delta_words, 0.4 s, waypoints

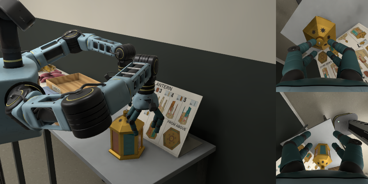R 26 433 801, 0 100 0, -97 0 -25, 55, tips 18 -36 131, 19 36 131, -19 36 131, -19 -36 131. L -51 455 1090, 1 100 -1, 2 1 100, 27, tips 18 21 131, 19 -22 131, -19 -21 131, -19 21 131. Base. Camera 704, 0 35 94, 100 -1 0

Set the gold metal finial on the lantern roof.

R right 0 tipaway 0 open 1t500500500i500501500m500500500r500500500 L left 31 down 11 away 82 cw 25 close 1t500501500i500500500m500500500r500501500 B500500500
